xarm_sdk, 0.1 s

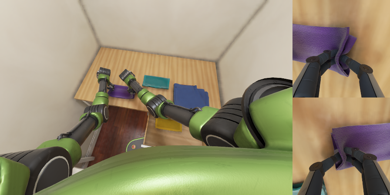R 580 7 860, 7 18 -98, 33 92 19, 2, tips 0 -5 143, 12 14 146, -12 14 147. L 655 205 860, -7 -18 -98, 34 92 -20, 3, tips 0 5 144, 12 -15 147, -12 -15 147. Base. Head -12 64. Camera 96 -12 1712, 43 -9 -90, -21 -98 0
right.set_servo_cartesian([580.2, 7.3, 860.0, 168.8, -0.1, 160.1])
right.set_gripper_position(12)
right.move_thumb(0.0, -4.6, 143.3)
right.move_index(11.5, 14.4, 146.2)
right.move_middle(-11.5, 14.3, 146.5)
left.set_servo_cartesian([655.2, 204.5, 859.7, -168.7, -0.1, 160.0])
left.set_gripper_position(20)
left.move_thumb(0.0, 5.3, 144.4)
left.move_index(11.5, -14.8, 146.7)
left.move_middle(-11.5, -14.7, 146.9)
base.move(0.0, 0.0, 0.0)
head.move(-12.1, 63.9)

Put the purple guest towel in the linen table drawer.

right.set_servo_cartesian([578.9, 6.1, 848.0, 170.8, 0.2, 160.1])
right.set_gripper_position(0)
right.move_thumb(0.0, 3.8, 139.3)
right.move_index(11.5, 5.6, 143.2)
right.move_middle(-11.5, 5.2, 143.3)
left.set_servo_cartesian([655.6, 205.5, 846.4, -170.7, 0.1, 160.0])
left.set_gripper_position(0)
left.move_thumb(0.0, -5.4, 139.3)
left.move_index(11.5, -4.2, 143.0)
left.move_middle(-11.5, -4.0, 142.9)
base.move(0.1, 0.2, 0.0)
